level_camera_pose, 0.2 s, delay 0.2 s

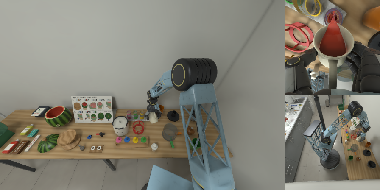R 104 799 578, 5 99 -9, 91 -1 41, 82, tips 0 -54 176, 30 42 177, 0 52 178, -30 47 178. Base. Head 22 41. Camera 933, 0 66 75, 100 0 0
R526700395505599491591499541082t500500500i500500500m500500500r500500500 B500500500 E500500

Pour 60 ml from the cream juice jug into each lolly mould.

R526699395505599491591499541067t500530495i500488498m500480498r500483498
